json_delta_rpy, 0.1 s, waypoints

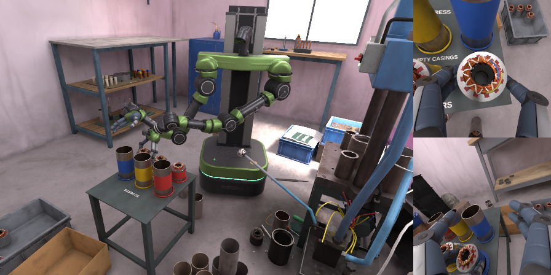R 480 -600 605, 99 -9 -14, -13 -94 -31, 95, tips 0 -56 146, 12 56 147, -12 56 147. L 492 -495 457, 48 -34 -81, -57 -82 0, 61, tips 0 39 145, 12 -38 147, -12 -39 147. Base. Camera 1541 -83 1119, -89 -7 -45, -10 99 4

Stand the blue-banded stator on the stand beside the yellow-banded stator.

{"right": {"position": {"x": -0.4, "y": 0.4, "z": 0.3}, "thumb": {"thumb_x": 0.0, "thumb_y": -0.3, "thumb_z": 0.0}, "index": {"index_x": 0.0, "index_y": -0.6, "index_z": 0.0}, "middle": {"middle_x": 0.0, "middle_y": -0.1, "middle_z": -0.1}}, "left": {"position": {"x": -0.3, "y": 0.0, "z": -6.0}, "rotation": {"roll": -0.1, "pitch": -0.1, "yaw": 0.0}, "grip": 0.37, "thumb": {"thumb_x": 0.0, "thumb_y": -4.4, "thumb_z": -0.5}, "index": {"index_x": 0.0, "index_y": 3.5, "index_z": -0.5}, "middle": {"middle_x": 0.0, "middle_y": 3.5, "middle_z": -0.5}}, "base": {"forward": 0.2, "left": 0.1, "turn_left": 0.0}}
